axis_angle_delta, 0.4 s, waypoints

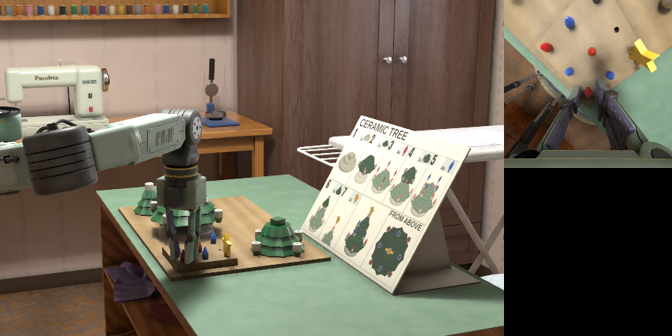R 566 -112 48, 0 0 -100, 70 -72 0, 24. Base. Camera 61 -1482 535, 42 88 -22, 90 -43 0

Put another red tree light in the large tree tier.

position: 0.0 0.0 -0.4; rotation: -0.30 0.02 0.95 0.8; gripper: 0.0
base: 0.0 0.0 0.0
